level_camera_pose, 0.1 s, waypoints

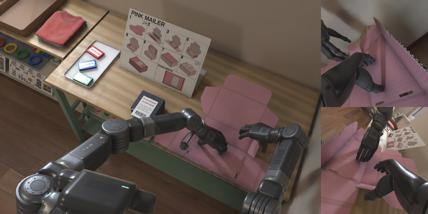R 391 1089 520, 4 100 8, -80 -1 61, 88, tips 15 -5 125, 21 98 126, 4 98 126, -13 99 122, -27 95 107. L 231 1167 536, 9 98 16, -90 1 44, 83, tips 15 2 124, 21 -96 125, 4 -96 125, -12 -97 122, -27 -97 106. Base. Camera 1924, 1 84 54, 100 -1 0
R598772380504600508420499561088t500500500i500500500m500500500r500500500l500500500 L558792384509598516410501544083t500500500i500500500m500500500r500500500l500500500 B500500500

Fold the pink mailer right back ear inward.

R598778380504600508421499561088t500501500i500499500l499503498 L557796384507598516411499546068t504493501i503506501m500501500l500500501 B501500500
